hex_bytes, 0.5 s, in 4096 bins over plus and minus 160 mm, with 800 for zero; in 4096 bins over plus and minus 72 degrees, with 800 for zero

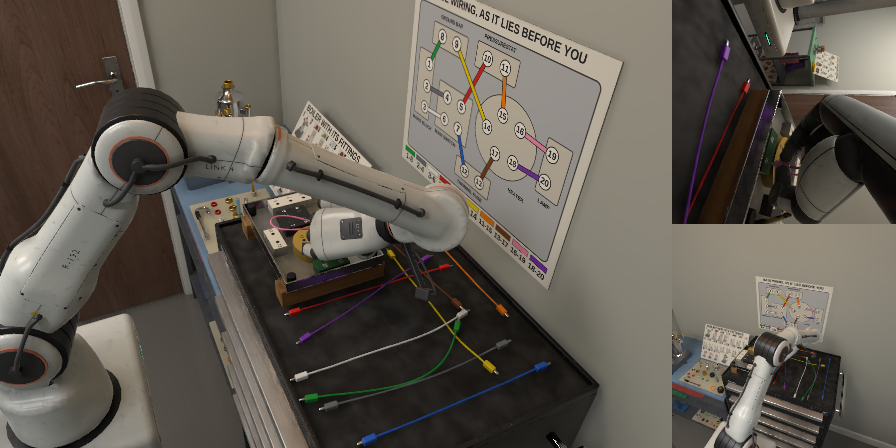R 4 655 795, -5 68 73, -100 0 -7, 0, tips 25 52 154, 26 78 157, 9 64 90, -14 60 80, -31 59 73. Base. Camera 740, 0 60 80, 100 0 0

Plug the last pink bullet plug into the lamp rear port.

8387F37FC800800800FFF7FC83E7E280E7BA7E38018037EE800800800800800800800800800
